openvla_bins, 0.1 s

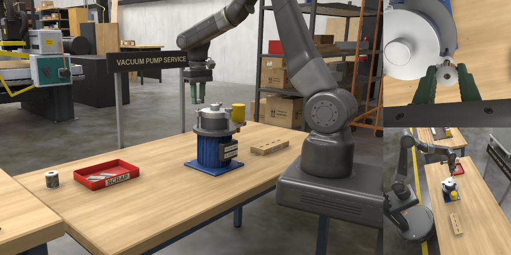R 25 -104 1357, 1 97 24, -79 15 -59, 27. Base. Camera 514, 0 -97 -25

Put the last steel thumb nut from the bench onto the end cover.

128 131 128 128 128 128 44 128 128 128
